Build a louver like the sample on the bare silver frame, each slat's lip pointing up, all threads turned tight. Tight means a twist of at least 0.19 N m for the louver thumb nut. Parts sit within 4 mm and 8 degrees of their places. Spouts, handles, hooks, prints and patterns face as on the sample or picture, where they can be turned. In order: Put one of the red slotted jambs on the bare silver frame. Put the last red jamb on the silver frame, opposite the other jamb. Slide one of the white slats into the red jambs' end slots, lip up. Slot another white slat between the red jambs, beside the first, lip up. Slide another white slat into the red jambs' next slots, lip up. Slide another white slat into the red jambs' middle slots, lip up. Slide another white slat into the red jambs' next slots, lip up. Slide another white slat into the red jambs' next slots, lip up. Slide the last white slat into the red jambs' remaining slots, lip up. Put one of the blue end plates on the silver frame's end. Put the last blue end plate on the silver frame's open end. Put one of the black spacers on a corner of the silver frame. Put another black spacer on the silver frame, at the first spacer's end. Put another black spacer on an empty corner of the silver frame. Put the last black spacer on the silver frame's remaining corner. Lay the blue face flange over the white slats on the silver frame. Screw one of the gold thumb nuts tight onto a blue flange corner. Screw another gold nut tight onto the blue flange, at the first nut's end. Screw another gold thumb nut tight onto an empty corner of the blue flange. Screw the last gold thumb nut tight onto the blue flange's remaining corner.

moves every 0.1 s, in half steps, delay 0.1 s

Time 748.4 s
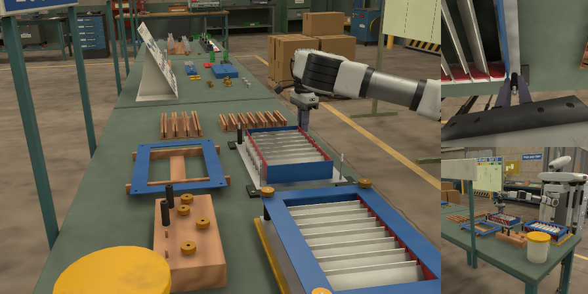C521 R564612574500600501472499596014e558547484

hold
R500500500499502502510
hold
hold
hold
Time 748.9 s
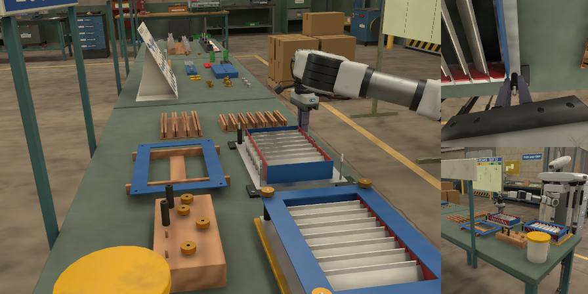C521 R564612574499600500473499596020e558547484

R500490500
R500470500
R498442499
R496414494
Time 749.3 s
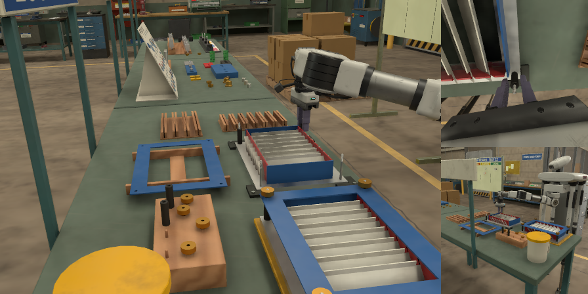C521 R564610574499600500473500596024e558546484

R481416472500498500503e497466471
R461444439
R442478412
R436492400
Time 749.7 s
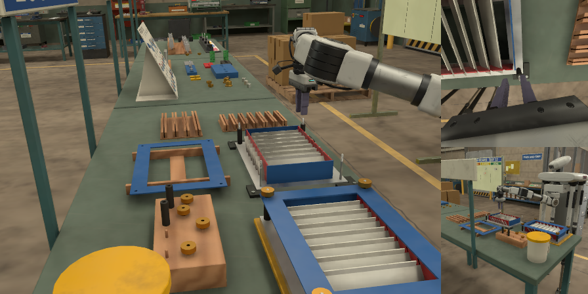C521 R561595569499600501472499596024e557540478

R436496400
R436498400
R436500400
R436500402
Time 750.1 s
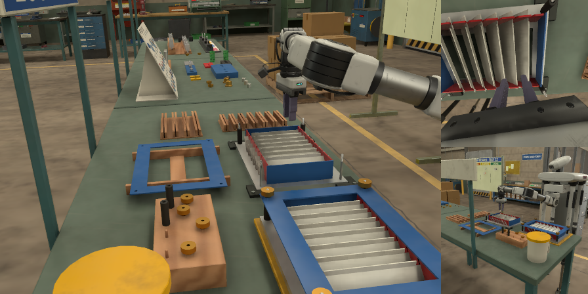C521 R548594549499600501472499596027e553538458

R436498402499500497500
R436498400
R435498400
R436500402
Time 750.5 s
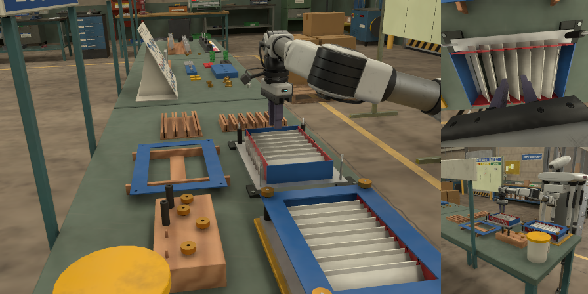C521 R534594528500600501472499596027e553539439

R436498402
R436498402e514512432
R435498400
R436500400
